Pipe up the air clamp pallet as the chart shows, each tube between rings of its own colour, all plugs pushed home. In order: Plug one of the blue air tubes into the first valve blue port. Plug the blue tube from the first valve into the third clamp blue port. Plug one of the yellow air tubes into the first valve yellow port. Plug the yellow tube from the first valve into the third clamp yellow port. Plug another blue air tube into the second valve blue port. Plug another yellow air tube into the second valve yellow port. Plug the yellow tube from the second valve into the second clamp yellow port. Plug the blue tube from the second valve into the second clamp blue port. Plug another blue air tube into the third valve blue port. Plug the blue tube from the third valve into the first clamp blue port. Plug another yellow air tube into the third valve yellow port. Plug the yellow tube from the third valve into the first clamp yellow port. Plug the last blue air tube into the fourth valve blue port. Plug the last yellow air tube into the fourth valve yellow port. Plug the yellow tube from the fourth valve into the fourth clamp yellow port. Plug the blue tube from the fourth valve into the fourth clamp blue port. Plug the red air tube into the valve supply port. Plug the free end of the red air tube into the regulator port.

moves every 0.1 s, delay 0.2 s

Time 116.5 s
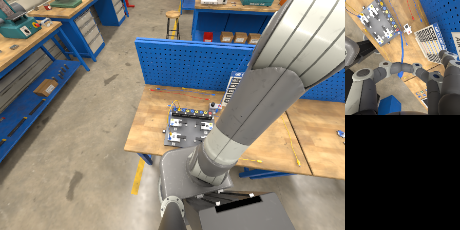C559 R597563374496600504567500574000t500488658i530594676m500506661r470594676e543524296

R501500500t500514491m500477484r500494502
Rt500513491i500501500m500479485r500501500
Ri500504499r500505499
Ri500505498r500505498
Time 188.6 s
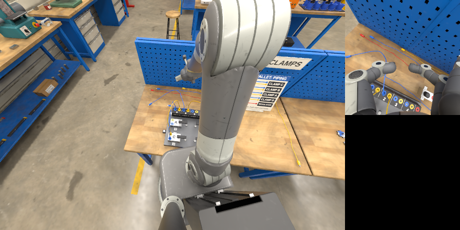C559 R520645418495576565594481529027t500474658i530625657m500524660r470625656e521525301

R495500500500502501500e494501500
R496501500e491501499
R495501499500501500500e491501499
R495500499500501500500e492500499
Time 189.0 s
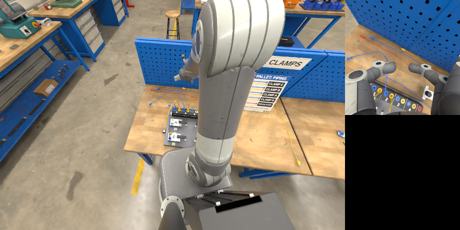C559 R518645418495576565595482527027t500474658i530625657m500524660r470625656e518525301

R495499502501501501500e499500501
R495500504501502500500e510500503
R497500503500502500500e516499503
R496498500e518499501
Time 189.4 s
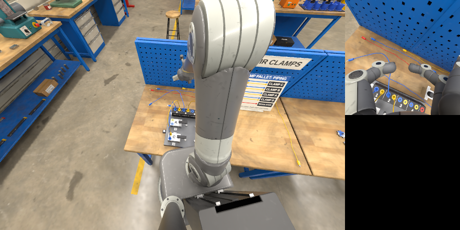C559 R515645419497575566595482525027t500474658i530625657m500524660r470625656e519525302

R494497497498501501500e518499499
R494498497e511499499
R492499498498501501500e506499500
R494500499
